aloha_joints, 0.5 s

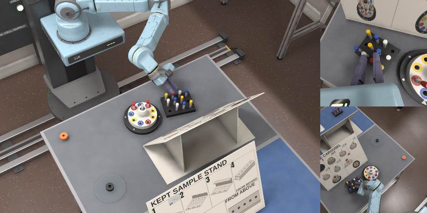R joints -62 84 -89 113 107 96 65, 647 185 87, 68 37 -63, 48 -88 0, 16. Torso joints 488. Camera 1476 -425 1445, -47 32 -82, 52 85 3
[-1.088, 1.472, -1.562, 1.977, 1.867, 1.677, 1.138, 0.22, 0.488]

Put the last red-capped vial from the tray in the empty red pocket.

[-1.094, 1.505, -1.526, 1.984, 1.920, 1.661, 1.129, 0.22, 0.488]
